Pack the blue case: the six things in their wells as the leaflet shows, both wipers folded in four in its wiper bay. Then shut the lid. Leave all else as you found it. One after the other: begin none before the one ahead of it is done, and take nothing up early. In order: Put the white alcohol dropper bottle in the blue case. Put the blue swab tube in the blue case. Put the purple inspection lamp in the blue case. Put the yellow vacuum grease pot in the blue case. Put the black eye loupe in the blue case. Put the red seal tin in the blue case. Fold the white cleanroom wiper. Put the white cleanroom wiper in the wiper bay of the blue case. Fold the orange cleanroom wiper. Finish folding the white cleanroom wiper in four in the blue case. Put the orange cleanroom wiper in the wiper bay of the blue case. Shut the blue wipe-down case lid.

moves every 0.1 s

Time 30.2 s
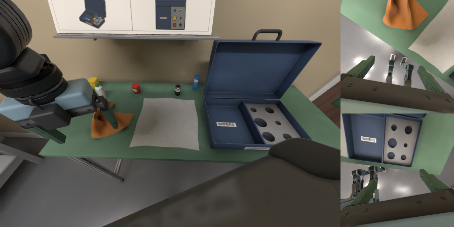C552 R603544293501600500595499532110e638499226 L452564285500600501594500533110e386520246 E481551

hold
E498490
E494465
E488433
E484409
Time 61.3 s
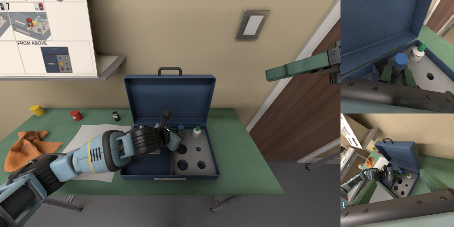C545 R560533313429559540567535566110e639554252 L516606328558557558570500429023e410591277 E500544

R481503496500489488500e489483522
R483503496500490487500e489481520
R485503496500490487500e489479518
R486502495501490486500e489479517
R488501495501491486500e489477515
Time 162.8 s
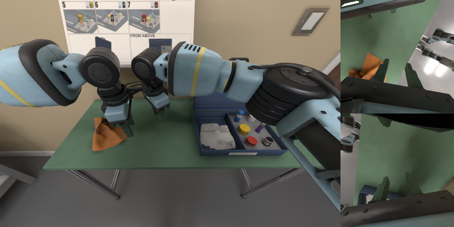C545 R492586332508600505445500583042e557534296 L467582312504600500518500402042e393531282 E500544

B499533501
B499534501
R500500500 B498536501
B498536500
B499535500
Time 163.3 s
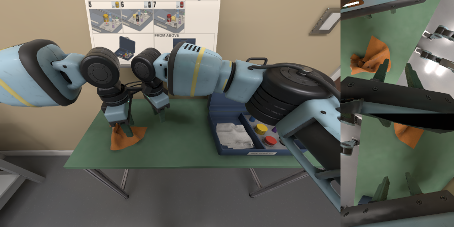C545 R492586332508599505445500583042e557534296 L467582312504600500518500402042e394531282 E500544

B499533501
B499530501
B499527500
B499524500
B499520501
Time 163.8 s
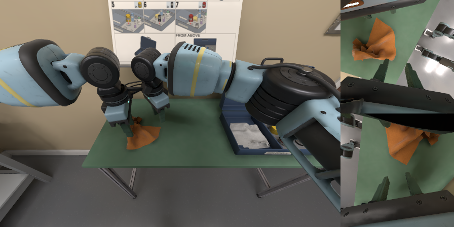C545 R492586332508599505445500583042e557534296 L467582312504600500518500402042e394531283 E500544

B499515501
B500510500
hold
hold
hold
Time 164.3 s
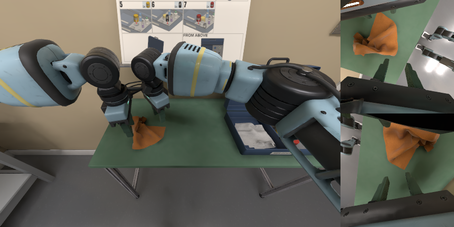C545 R492586332508599505445500583042e557534296 L467582312504600500518499402042e394531282 E500544

hold
hold
hold
hold
R500516501 L500514505
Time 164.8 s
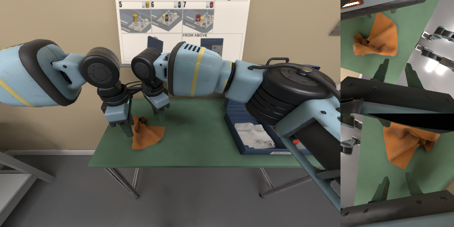C545 R492586332508600505445500583042e557534296 L467582312504600500518500402042e394531282 E500544

R500533502 L500530510
R499545506 L500542514
R499547511 L500545515500501500500
R500537515e490518499 L500538512e505515505
R500523517501500500500 L500526509
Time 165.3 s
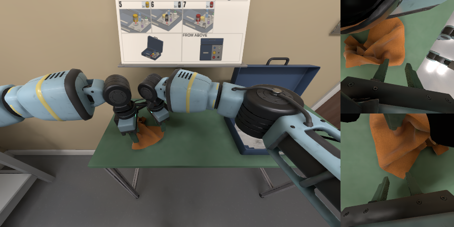C545 R492607336509600505445501583042e554546296 L467602319504600500517499401042e396541285 E500544

R500509511 L500512504501500500500
R500503504 L499504501
hold
hold
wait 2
L501500500
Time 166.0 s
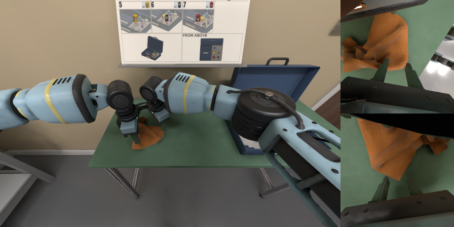C545 R492609340508599506444500583042e552547296 L467605320504600500517500401042e396542285 E500544

hold
hold
hold
R501503500 L499507499
R503508501499500499500 L496520498
